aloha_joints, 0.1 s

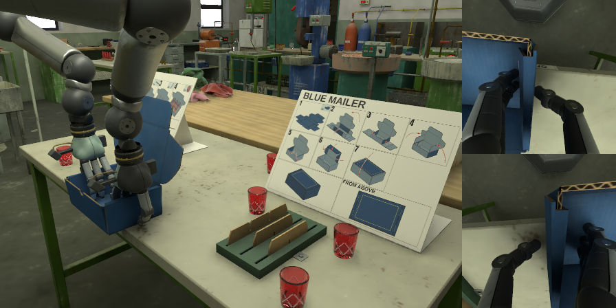R joints 81 29 -116 101 -61 -16 71, 461 -141 798, 5 -1 -100, 1 100 -1, 65, tips 0 -6 142, 23 78 145, 0 77 147, -23 76 146. L joints 78 24 -110 99 -66 -16 74, 460 99 807, 4 0 -100, -1 100 -1, 24, tips 0 0 139, 23 -42 153, 0 -42 153, -23 -77 145. Torso joints 791. Base. Camera 99 -823 1220, 65 68 -33, 72 -69 -1
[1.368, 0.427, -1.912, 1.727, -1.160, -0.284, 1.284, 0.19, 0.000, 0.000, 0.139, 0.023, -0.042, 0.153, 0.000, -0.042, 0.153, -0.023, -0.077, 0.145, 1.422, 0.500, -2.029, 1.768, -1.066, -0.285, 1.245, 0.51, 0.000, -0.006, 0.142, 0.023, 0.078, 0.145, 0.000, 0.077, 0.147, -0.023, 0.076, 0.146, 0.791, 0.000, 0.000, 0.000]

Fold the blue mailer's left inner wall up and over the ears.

[1.370, 0.425, -1.910, 1.726, -1.160, -0.280, 1.285, 0.23, 0.000, 0.003, 0.142, 0.023, -0.044, 0.152, 0.000, -0.044, 0.152, -0.023, -0.069, 0.147, 1.411, 0.451, -2.044, 1.731, -1.102, -0.300, 1.281, 0.40, 0.000, -0.006, 0.142, 0.023, 0.071, 0.148, 0.000, 0.070, 0.149, -0.023, 0.074, 0.147, 0.790, 0.000, 0.000, 0.000]
